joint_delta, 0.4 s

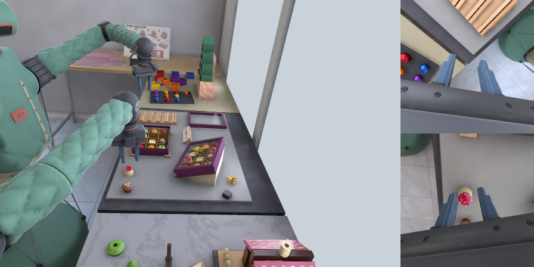R joints 94 55 -85 129 97 -95 -34, 586 -195 884, 1 0 -100, 95 32 1, 36. L joints 125 65 -111 128 -72 90 0, 578 306 959, 0 0 -100, -86 -51 0, 40. Torso joints 470. Base. Camera 744 -924 1428, 10 86 -50, 99 -6 9

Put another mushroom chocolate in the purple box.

R485522506503493494570500 L498500496501496496500500 T506 B500500500
